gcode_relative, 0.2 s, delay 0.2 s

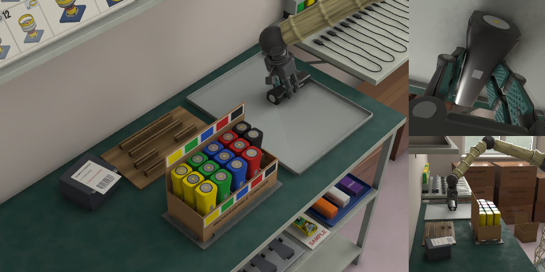R 759 -598 834, -19 -29 -94, 85 -53 -1, 44. Base. Camera 600 983 2108, 19 -70 -69, -97 -26 -1

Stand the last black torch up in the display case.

G91 G1 X-0.6 Y-0.3 Z-0.6 A0.0 B-0.2 C0.0 S31.8
